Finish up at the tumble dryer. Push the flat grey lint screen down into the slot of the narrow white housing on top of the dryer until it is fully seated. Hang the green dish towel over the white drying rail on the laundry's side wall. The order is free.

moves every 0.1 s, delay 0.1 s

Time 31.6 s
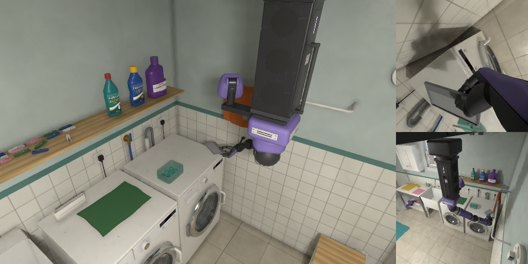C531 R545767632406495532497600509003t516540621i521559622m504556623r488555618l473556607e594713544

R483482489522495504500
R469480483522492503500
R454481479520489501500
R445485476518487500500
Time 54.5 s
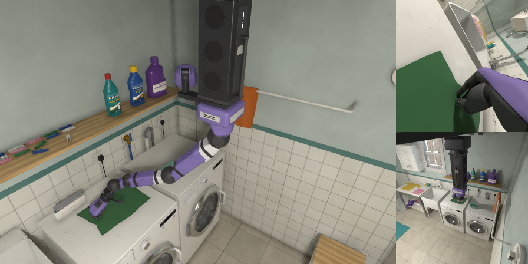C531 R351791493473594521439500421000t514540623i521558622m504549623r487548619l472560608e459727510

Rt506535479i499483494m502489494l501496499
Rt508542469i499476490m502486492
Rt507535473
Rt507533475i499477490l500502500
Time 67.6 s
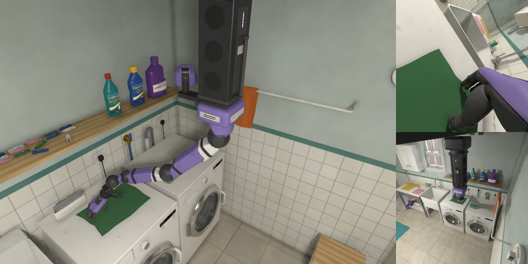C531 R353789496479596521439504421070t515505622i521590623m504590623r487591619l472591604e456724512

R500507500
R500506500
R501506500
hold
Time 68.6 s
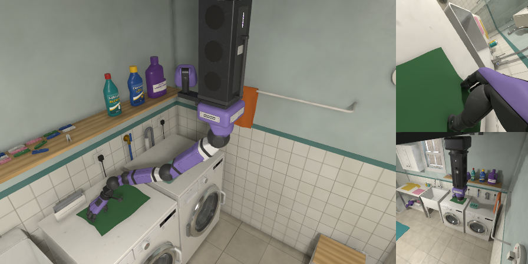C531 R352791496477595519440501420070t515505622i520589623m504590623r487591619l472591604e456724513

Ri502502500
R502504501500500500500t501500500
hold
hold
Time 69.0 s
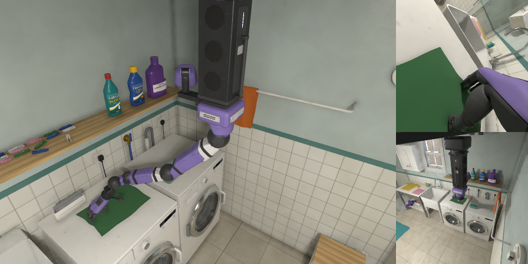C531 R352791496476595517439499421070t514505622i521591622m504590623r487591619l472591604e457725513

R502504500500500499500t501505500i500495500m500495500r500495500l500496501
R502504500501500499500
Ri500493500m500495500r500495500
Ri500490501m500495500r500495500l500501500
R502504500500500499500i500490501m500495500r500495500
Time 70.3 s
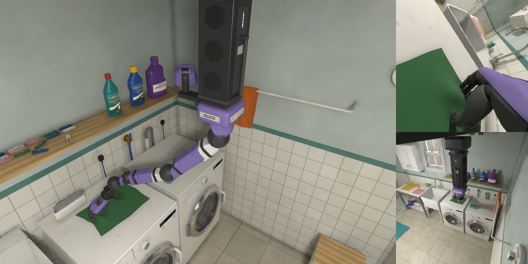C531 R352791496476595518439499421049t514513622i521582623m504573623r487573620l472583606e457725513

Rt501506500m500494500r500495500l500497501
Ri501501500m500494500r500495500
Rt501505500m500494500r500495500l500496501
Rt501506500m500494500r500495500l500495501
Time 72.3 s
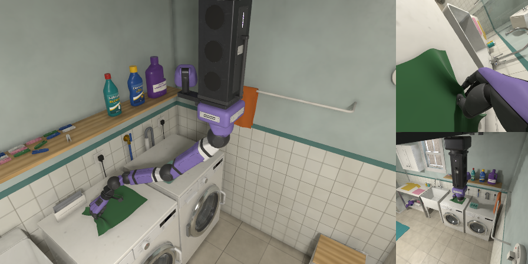C531 R352791496476595518439500421000t518547616i521567622m503554625r487556619l472558608e457725513

Rl500498500
hold
Ri499479494r500499500
R502502500t503528482l500499500
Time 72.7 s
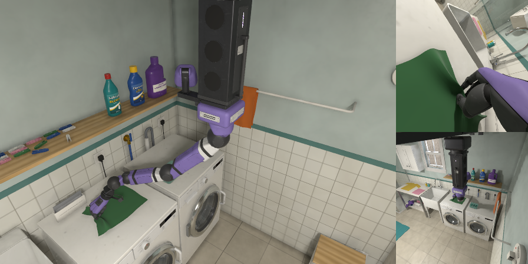C531 R352791496476595518439500421000t518547616i522567622m502553625r487553619l472555607e457725513

R502495500i498479493r500499500
R501485500t503529481i498478493r500499500l500499500
R501472500500500501500r500499500l500499500
R502463500499501503500
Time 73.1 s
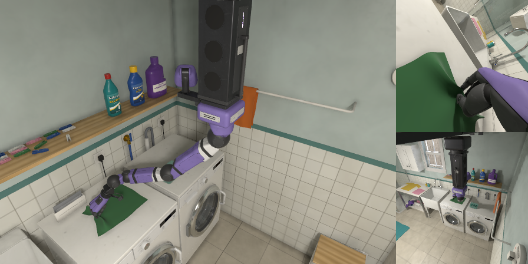C531 R353786496477596518439500421000t518548617i520567622m502555626r487552620l472554607e457725513

R505461499497502505500t504529480r500499500
R507459499495503507500
R509458499495503509500
R512458499495503510500
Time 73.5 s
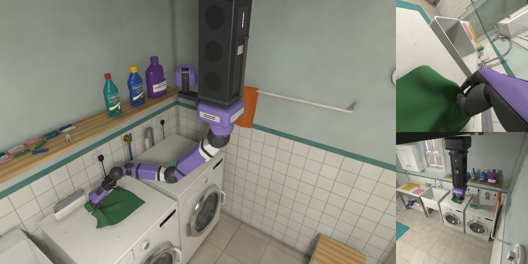C531 R355769495468594515437491423000t518548617i520567623m502555626r487552620l472554607e462730514

R515458497494503510500i500477493
R517457498494503510500
R519455499495503510500l500499500
R522453499495503510500
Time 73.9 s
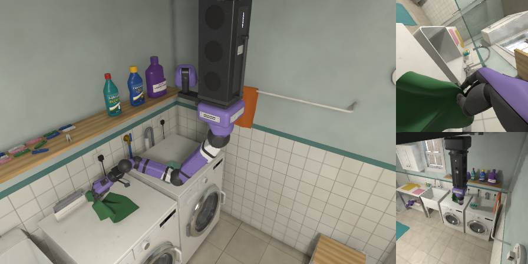C531 R361750494455589510436475427000t518548617i522567623m502555626r487552620l472554607e470736515

R524452498495503511500
R525451499495504511500
R527449500495504511500
R530448500494504512500
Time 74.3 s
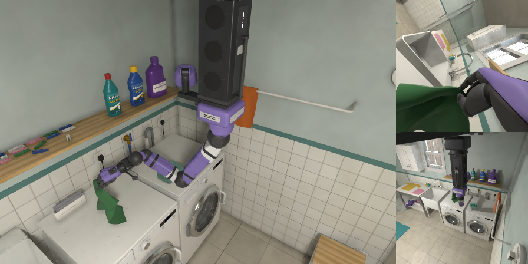C531 R371728494441580507437460433000t518548617i523567623m502555626r487551620l472553607e476740516

R533449499494504513500
R532454498495504512500
R526464498496503509500
R518477499497501506500
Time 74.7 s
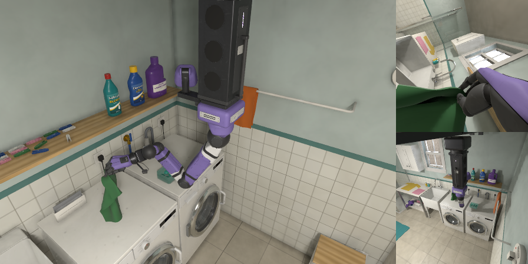C531 R385707493428569505442444440000t518549617i523567623m502555626r487551620l472553607e481742517

R508489500
R502497500
hold
Rr500499500
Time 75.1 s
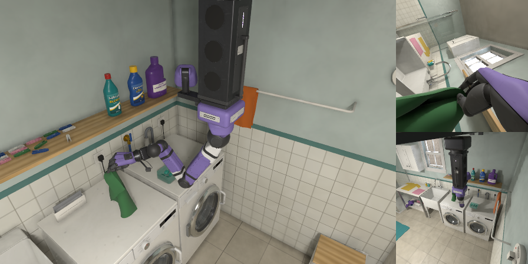C531 R388703493425566504444441442000t518549617i523567623m502555626r487551620l472553607e481742518

hold
hold
hold
hold
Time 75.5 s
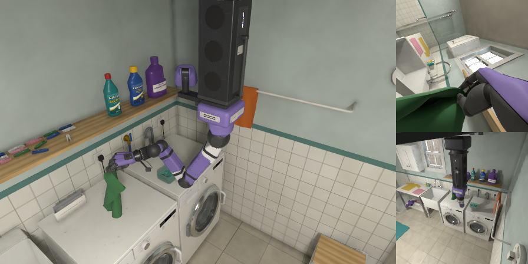C531 R388703493425566504444441442000t518549617i523567623m502555626r487551620l472553607e481742518

hold
hold
hold
hold
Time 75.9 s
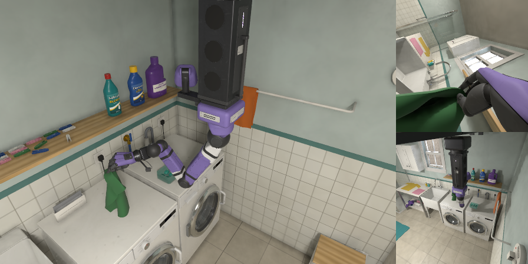C531 R388703493425566504444441442000t518549617i523567623m502555626r487551620l472553607e481742518

hold
hold
hold
hold
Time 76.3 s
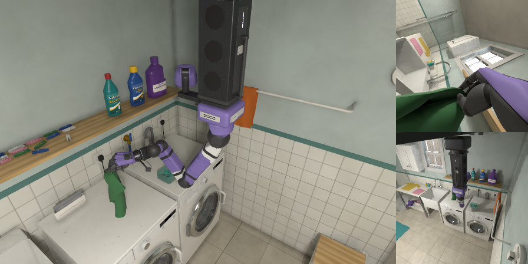C531 R388703493425566504444441442000t518549617i523567623m502555626r487551620l472553607e481742518

hold
hold
hold
hold
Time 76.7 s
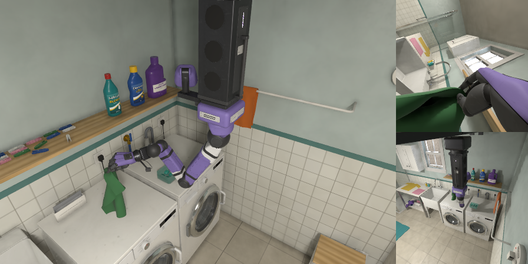C531 R388703493425566504444441442000t518549617i523567623m502555626r487551620l472553607e481742518

hold
hold
hold
hold
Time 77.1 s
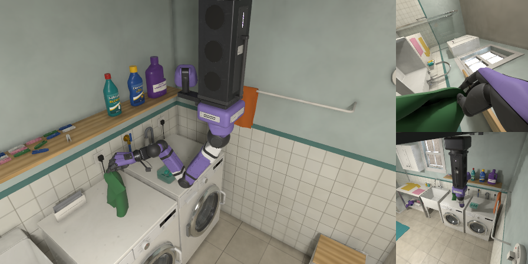C531 R388703493425566504444441442000t518549617i523567623m502555626r487551620l472553607e481742518

hold
hold
hold
hold
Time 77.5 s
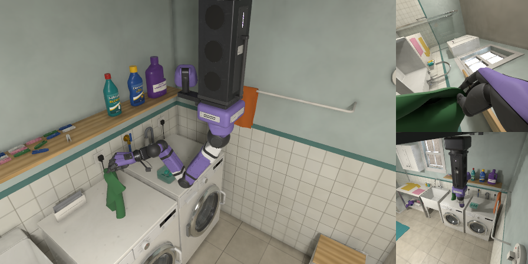C531 R388703493425566504444441442000t518549617i523567623m502555626r487551620l472553607e481742518

hold
hold
hold
hold
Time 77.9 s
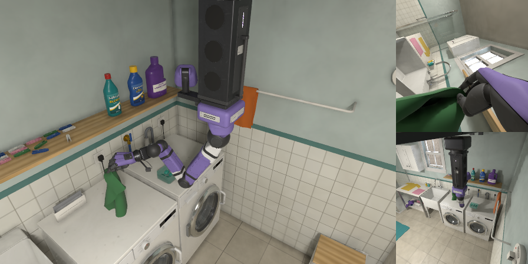C531 R388703493425566504444441442000t518549617i523567623m502555626r487551620l472553607e481742518

hold
hold
hold
hold
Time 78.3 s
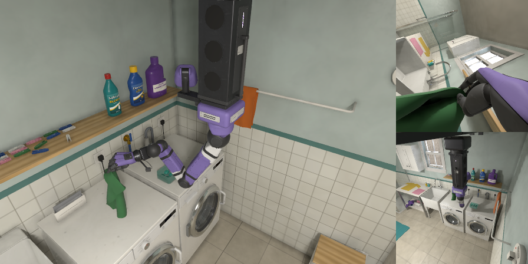C531 R388703493425566504444441442000t518549617i523567623m502555626r487551620l472553607e481742518

hold
hold
hold
hold
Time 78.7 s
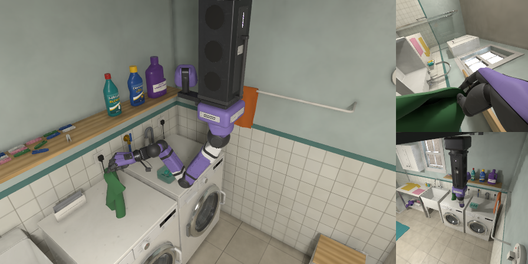C531 R388703493425566504444441442000t518549617i523567623m502555626r487551620l472553607e481742518

hold
hold
hold
hold
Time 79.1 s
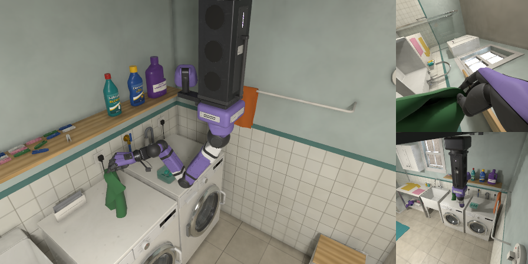C531 R388703493425566504444441442000t518549617i523567623m502555626r487551620l472553607e481742518

hold
hold
hold
hold
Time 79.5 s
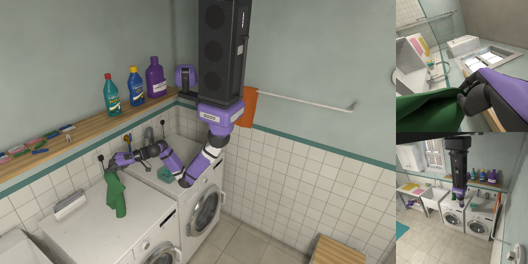C531 R388703493425566504444441442000t518549617i523567623m502555626r487551620l472553607e481742518

hold
hold
hold
hold
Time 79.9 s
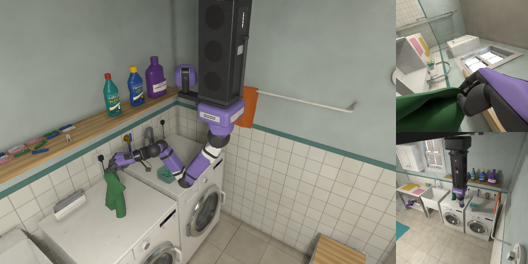C531 R388703493425566504444441442000t518549617i523567623m502555626r487551620l472553607e481742518

hold
hold
hold
hold
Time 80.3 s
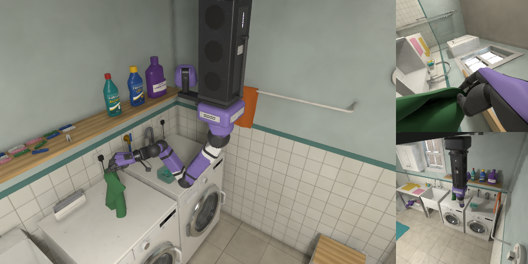C531 R388703493425566504444441442000t518549617i523567623m502555626r487551620l472553607e481742518

hold
hold
hold
hold
hold
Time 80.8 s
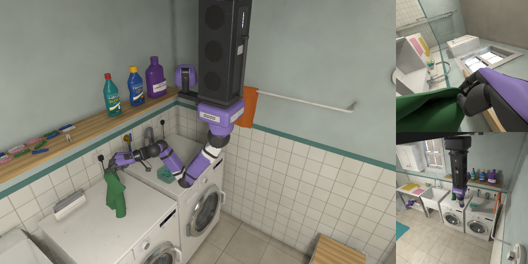C531 R388703493425566504444441442000t518549617i523567623m502555626r487551620l472553607e481742518

hold
R499492513498501502500
R499483528495503505500
R502473545492504508500
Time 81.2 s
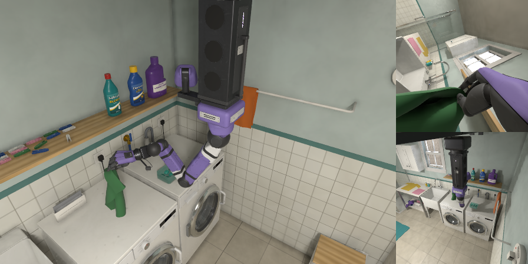C531 R388700497424565504445439444000t517549617i523567623m502555626r487551620l472553607e481742519

R506467555491504510500
R510463560492504510500
R515464559492504510500
R520465559492504510500
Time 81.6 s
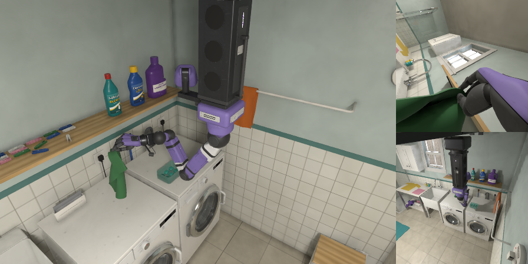C531 R391686520416554501451425455000t517549617i523567623m502556626r487551620l472553607e483740531

R525467558493504509500
R529468556494504508500
R533469554494504507500
R537470552495504506500m504478488
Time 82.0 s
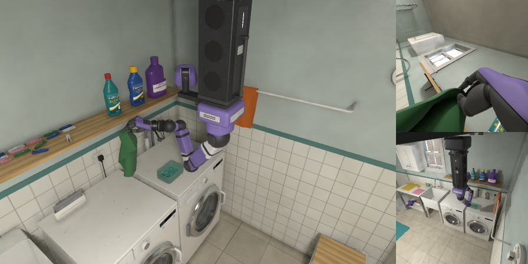C531 R402671545410543501459415466000t517549616i523567623m502556626r487551620l472553607e489737546

R540471550495504505500
R543472548495505504500
R545471546496505503500
R546469543497506502500
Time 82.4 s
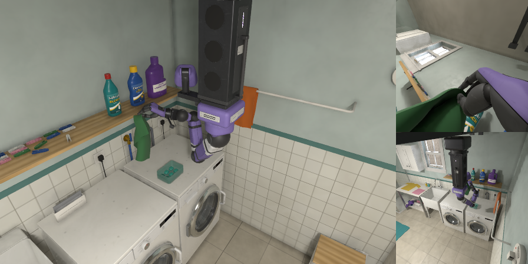C531 R421658566407537504463410475000t517549616i523567623m502556626r487551620l472553607e500731561

R547468540497507502500
R549466537498508502500
R550464534500508502500
R550461530501509502500
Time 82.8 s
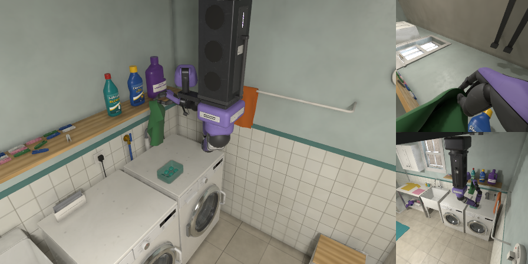C531 R442644583407535513463409482000t517549616i523567623m502556626r487551620l472553607e516721576

R550460526501510501500
R551459523501511501500
R551457521501512501500
R551456517502513500500
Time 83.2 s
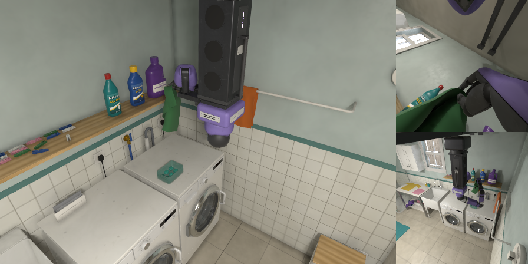C531 R464626595410533528462408487000t517549617i523567623m502556626r487551620l472553607e537706586

R551455515501513500500
R552455513500513500500
R552455512500514500500
R552455509500515500500
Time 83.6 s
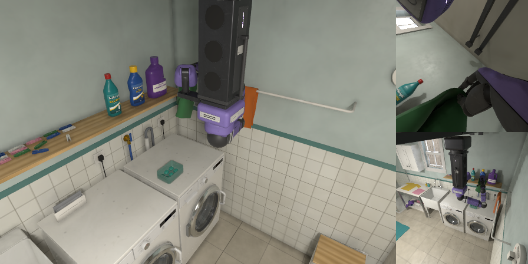C531 R487606602417533545460409493000t517549617i523567623m502556626r487551620l472553607e561685588

R553455507499515500500
R554456505498516500500
R554457503498517501500
R555459501498518502500
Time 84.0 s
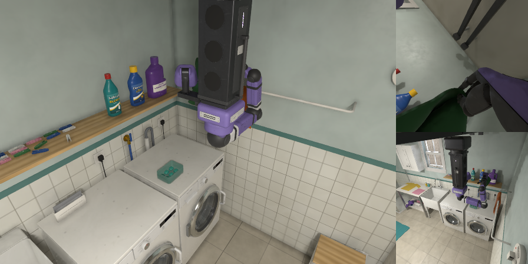C531 R511587605430535562459409505000t517549617i523567623m502556626r487551620l472553607e583664578

R557461500499519502500
R560465498500520502500
R561470496501521502500
R563475494502521502500
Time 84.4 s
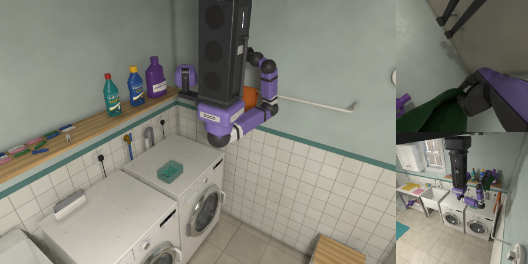C531 R538571605449534579465408517000t516549617i523567623m502556626r487551620l472553607e599647559

R564479492503522502500t505529480
R565483489503522502500
R565486487503522502500i497477492
R565488484503522502500
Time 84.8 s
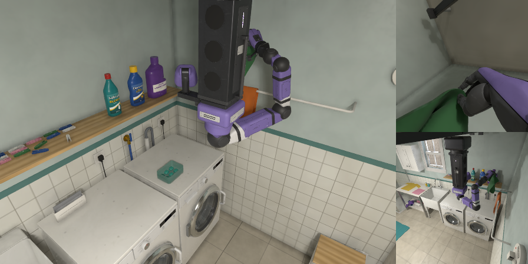C531 R567562601476530593474406523000t516549617i523566623m502556626r487551620l472553607e609641539

R564489481503522502500
R563490477503523502500
R562491474503523502500
R561491472502522501500
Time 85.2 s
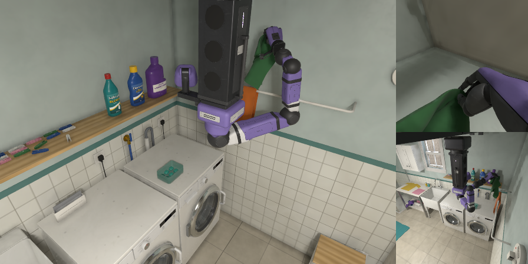C531 R596557592508525596485405526000t516549617i522566623m502556626r487551620l472553607e614639521

R560491470501522502500
R558491467501522502500
R557491465501522502500
R558490465502521503500
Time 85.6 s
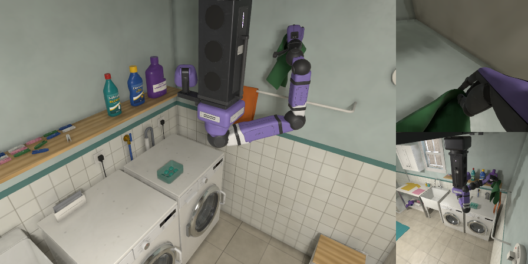C531 R623553577537524590496404528000t516549617i522566623m502556626r487551620l472553607e615637506

R557490467502519503500
R554491476502516503500
R549491487502512504500
R542494502503507504500
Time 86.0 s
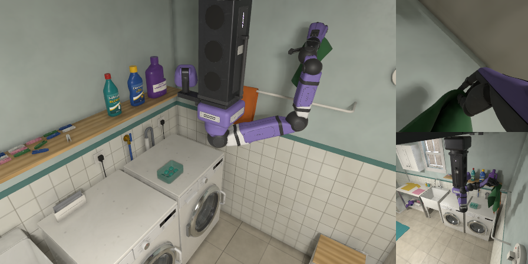C531 R647549564558524578507403525000t515549617i522566623m502556626r487550620l472553607e614635498

R537496514503504503500
R532500524503501503500
R528501529503500503500
R524504533503499503500
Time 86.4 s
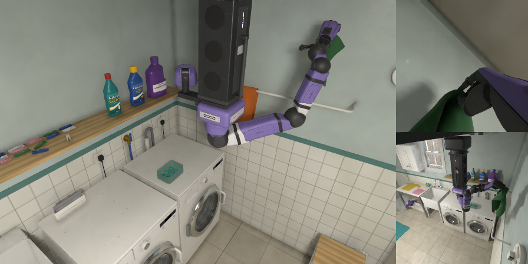C531 R663548570560525576513403521000t515549617i522566623m502556627r487550620l472553607e614634506

R520505535502498503500
R518508535502498503500
R515508534502499503500
R512508529501499503500
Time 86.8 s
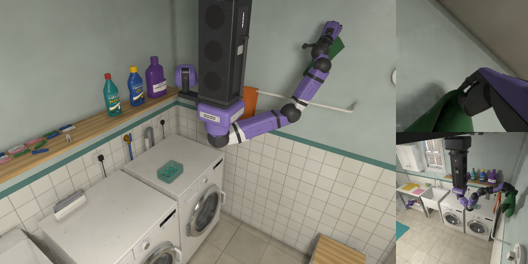C531 R672551585556525579517403518000t515549617i522566623m502556627r487550620l472553607e613635518

R508505521
R504503510
hold
R500500500
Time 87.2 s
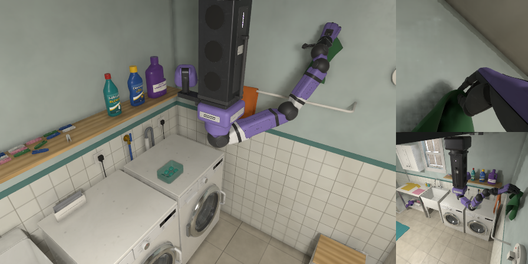C531 R675553593555526580519404518000t515549617i522566623m502556627r487551620l472553607e612635525

hold
hold
hold
hold
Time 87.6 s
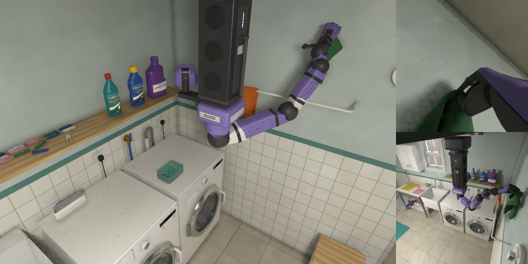C531 R675553593555526579519403518000t515549617i522566623m502556627r487551620l472553607e612635525

hold
hold
hold
hold
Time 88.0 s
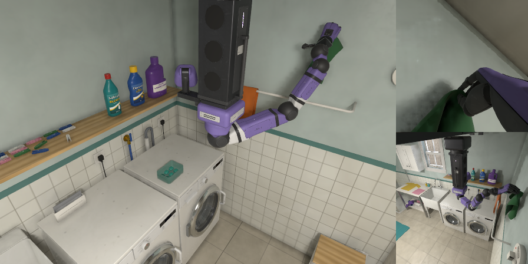C531 R675553593555526579519403518000t515549617i522566623m502556627r487551620l472553607e612635525

hold
hold
hold
hold
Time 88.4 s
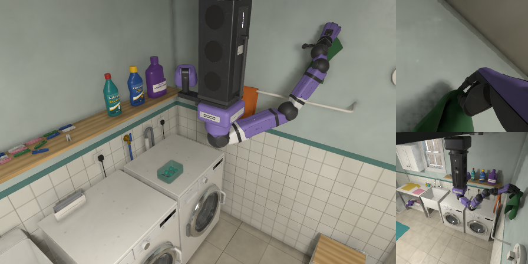C531 R675553593555526579519403518000t515549617i522566623m502556627r487551620l472553607e612635525

hold
hold
hold
hold
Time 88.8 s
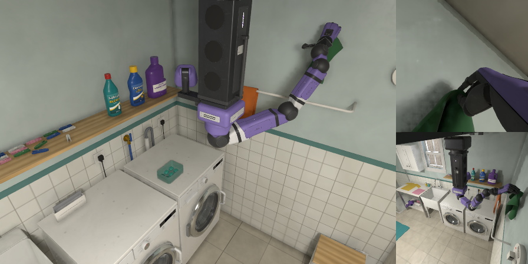C531 R675553593555526579519403518000t515549617i522566623m502556627r487551620l472553607e612635525

hold
hold
R500501500
R500508500499500501500
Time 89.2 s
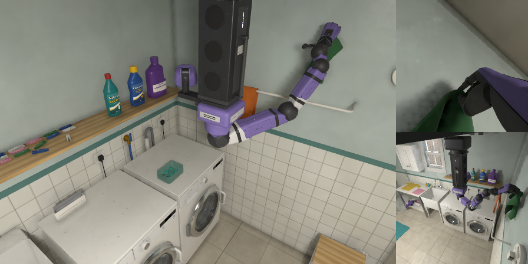C531 R675553593555526579519403518000t515549617i522566623m502556627r487551620l472553607e612635525

R500517500497500501500
R500527500496500501500
R500534500495499501500
R500537500495499502500
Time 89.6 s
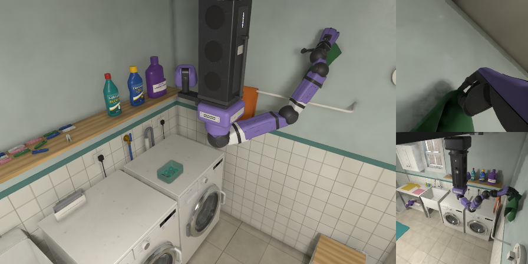C531 R675562593555530578520405522000t515548617i522566623m502556626r487551620l472553607e613640524

R500537500495499502500
R500537500495499502500
R500536499496500501500
R499536499496500502500
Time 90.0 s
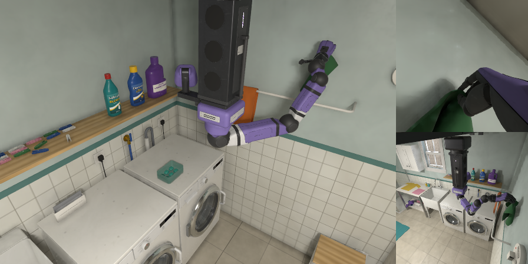C531 R674578592553537576522407529000t515548617i522566623m502556626r487551620l472553607e616652523

R499537499496500502500
R500537499497500502500
R499537499497499502500
R498537498497499502500
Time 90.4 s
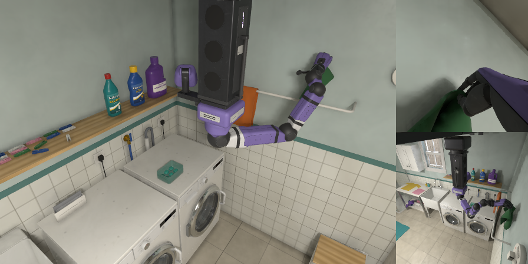C531 R674595592552542574525409533000t516548617i522566623m502556626r487551620l472553607e616664522

R498536497498500502500
R498536496498500502500
R497535495
R496531494
